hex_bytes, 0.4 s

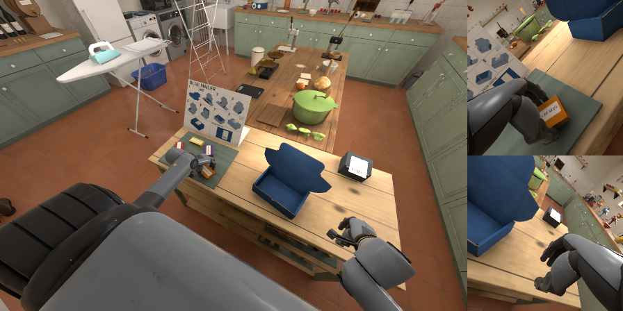R 368 584 116, 0 100 -1, 66 0 75, 33, tips 17 22 124, 26 72 124, 6 72 125, -13 40 67. L -143 694 447, 1 100 -1, -71 0 -71, 56, tips 17 -9 124, 27 -81 125, 6 -82 125, -13 -40 67. Head 28 52. Camera 1502, 0 78 62, 100 0 0

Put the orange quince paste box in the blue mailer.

800800800800800800A79800800800800800800800800800800800800800800800800800800A2080C7027E87EC86D7F580086D7EB7FF8007DB800800
